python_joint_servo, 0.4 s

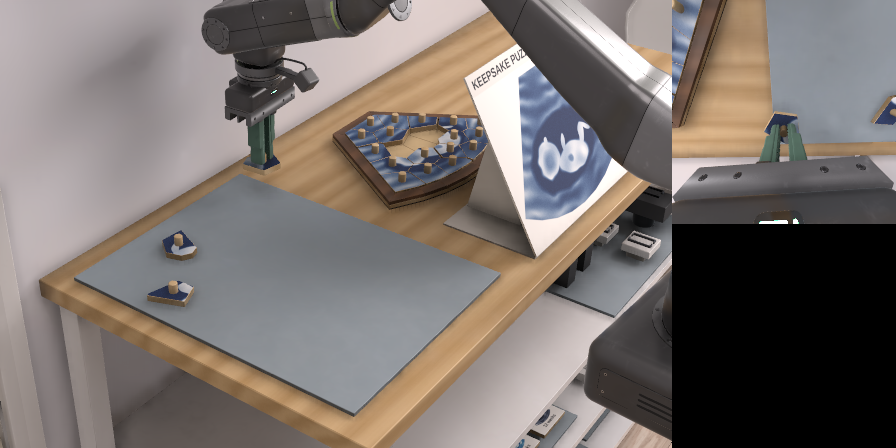R joints -9 68 42 0 70 1, 766 50 72, 0 0 -100, -15 99 0, 10. Torso joints 456. Base. Camera -273 1090 874, 55 -64 -53, -76 -66 1
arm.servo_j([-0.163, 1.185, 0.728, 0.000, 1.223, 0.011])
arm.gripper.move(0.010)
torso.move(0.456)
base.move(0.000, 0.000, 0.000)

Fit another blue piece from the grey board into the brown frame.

arm.servo_j([-0.045, 1.110, 0.880, 0.002, 1.151, -0.662])
arm.gripper.move(0.000)
